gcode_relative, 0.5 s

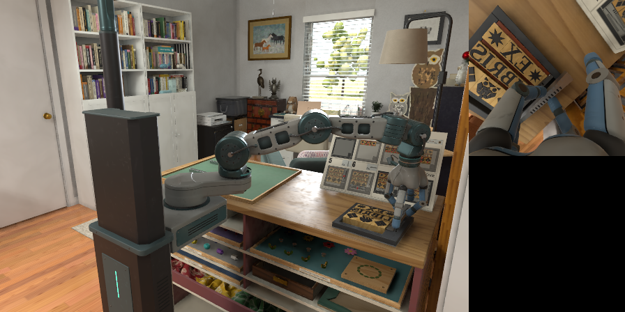R 446 -592 57, 12 -1 -99, -4 -100 0, 10, tips 0 -14 157, 98 0 156, 0 16 157, -97 0 156. Base. Camera -655 -725 500, 78 57 -26, 59 -81 -1

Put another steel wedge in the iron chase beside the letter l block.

G91 G1 X-0.4 Y0.1 Z-7.5 A0.1 B-0.3 C-0.2 S0.0
M100 (middle) 0.0 -1.0 -0.8
